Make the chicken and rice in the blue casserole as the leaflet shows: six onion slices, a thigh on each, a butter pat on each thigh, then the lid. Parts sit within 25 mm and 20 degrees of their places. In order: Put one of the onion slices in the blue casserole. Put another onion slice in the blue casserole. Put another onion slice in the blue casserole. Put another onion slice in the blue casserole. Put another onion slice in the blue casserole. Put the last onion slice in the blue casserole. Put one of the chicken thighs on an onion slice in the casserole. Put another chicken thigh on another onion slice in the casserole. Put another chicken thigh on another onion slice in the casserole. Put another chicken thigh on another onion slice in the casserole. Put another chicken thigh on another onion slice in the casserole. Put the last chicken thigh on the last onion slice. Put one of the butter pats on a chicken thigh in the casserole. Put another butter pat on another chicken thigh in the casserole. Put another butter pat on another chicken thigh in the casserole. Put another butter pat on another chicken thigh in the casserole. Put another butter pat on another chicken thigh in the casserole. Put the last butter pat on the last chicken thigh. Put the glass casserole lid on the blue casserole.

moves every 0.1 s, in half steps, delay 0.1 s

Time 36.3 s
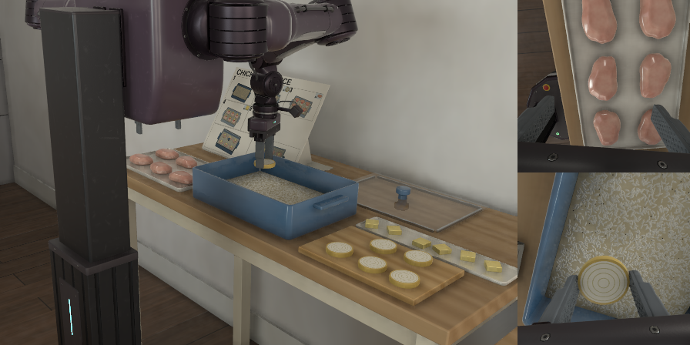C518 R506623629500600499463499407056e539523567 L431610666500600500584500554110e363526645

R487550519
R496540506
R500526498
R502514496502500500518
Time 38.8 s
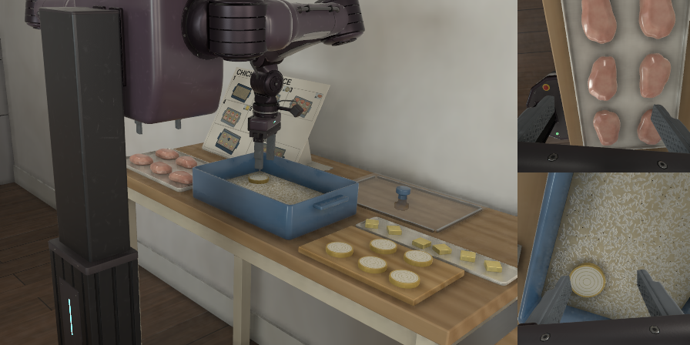C518 R509619621500600501463501407074e543522564 L431610666501600500584500554110e363526645

R538486397e553470432
R539492399
R541496399
R540498397
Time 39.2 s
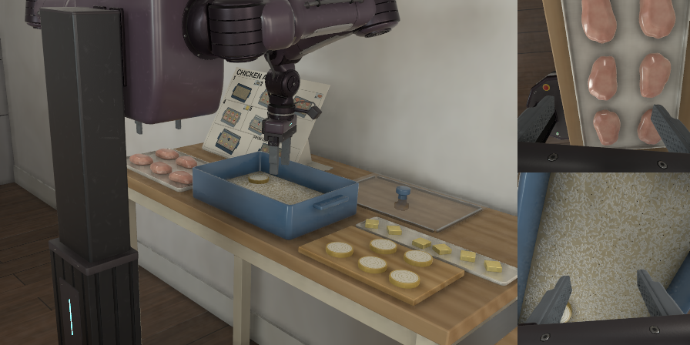C518 R518616599500600500463500407074e556516548 L431610666500600500584500554110e363526645

R540500397
R541500399
R541500399
R541500399
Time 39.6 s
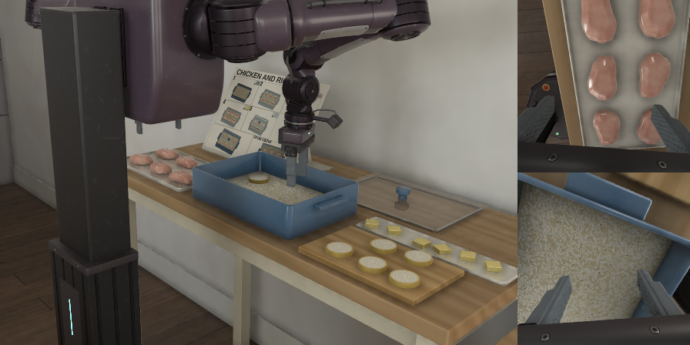C518 R527616577500600500463500407074e565515526 L431610666501600500584500554110e363526645

R541500399
R541502399
R541506399
R539512399
